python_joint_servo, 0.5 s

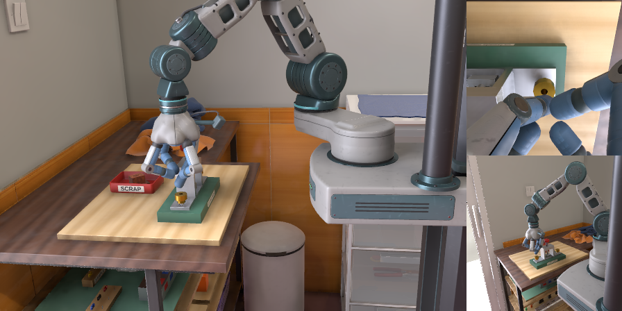R joints 53 -89 23 107 0 50 -6, 464 94 102, 0 0 -100, 73 68 0, 0, tips 0 4 156, 20 0 128, 0 21 129, -19 0 129. Torso joints 564. Base. Camera 194 1112 502, 14 -94 -31, -99 -13 -4
arm.servo_j([0.917, -1.557, 0.409, 1.868, -0.002, 0.867, -0.110])
arm.gripper.move(0.000)
arm.move_thumb(0.000, 0.004, 0.156)
arm.move_index(0.020, 0.000, 0.128)
arm.move_middle(0.000, 0.021, 0.129)
arm.move_ring(-0.019, 0.000, 0.129)
torso.move(0.564)
base.move(0.000, 0.000, 0.000)

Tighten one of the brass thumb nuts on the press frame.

arm.servo_j([0.895, -1.554, 0.482, 1.732, 0.022, 1.016, -0.154])
arm.gripper.move(0.004)
arm.move_thumb(0.000, -0.002, 0.158)
arm.move_index(0.021, 0.000, 0.125)
arm.move_middle(0.000, 0.022, 0.125)
arm.move_ring(-0.021, 0.000, 0.124)
torso.move(0.567)
